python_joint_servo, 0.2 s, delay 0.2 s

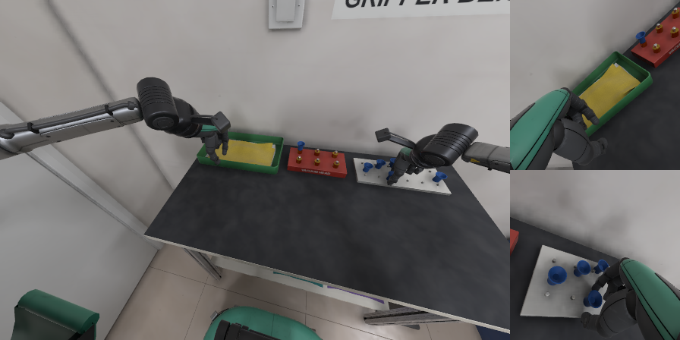R joints 102 57 -105 99 -129 64 -102, 606 -288 28, -1 0 -100, 92 -38 -1, 21, tips 15 22 124, 15 72 125, 6 43 74, -10 40 66, -21 39 60. L joints 101 74 -87 128 63 -68 53, 493 217 129, 0 0 -100, -99 12 0, 12, tips 15 -27 124, 15 -66 126, 6 -43 74, -10 -40 66, -21 -39 60. Torso joints 182. Base. Head 14 35. Camera 173 22 446, 65 20 -73, 24 -97 -5
right.servo_j([1.784, 1.000, -1.833, 1.728, -2.252, 1.109, -1.783])
right.gripper.move(0.021)
right.move_thumb(0.015, 0.022, 0.124)
right.move_index(0.015, 0.072, 0.125)
right.move_middle(0.006, 0.043, 0.074)
right.move_ring(-0.010, 0.040, 0.066)
right.move_little(-0.021, 0.039, 0.060)
left.servo_j([1.764, 1.292, -1.521, 2.242, 1.094, -1.183, 0.920])
left.gripper.move(0.012)
left.move_thumb(0.015, -0.027, 0.124)
left.move_index(0.015, -0.066, 0.126)
left.move_middle(0.006, -0.043, 0.074)
left.move_ring(-0.010, -0.040, 0.066)
left.move_little(-0.021, -0.039, 0.060)
torso.move(0.182)
base.move(0.000, 0.000, 0.000)
head.move(0.248, 0.619)

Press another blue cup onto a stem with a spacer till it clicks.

right.servo_j([1.783, 1.001, -1.833, 1.727, -2.254, 1.106, -1.784])
right.gripper.move(0.014)
right.move_thumb(0.015, 0.027, 0.124)
right.move_index(0.014, 0.067, 0.125)
right.move_middle(0.006, 0.043, 0.073)
right.move_little(-0.021, 0.039, 0.059)
left.move_thumb(0.015, -0.028, 0.124)
left.move_index(0.015, -0.067, 0.125)
left.move_ring(-0.010, -0.040, 0.065)
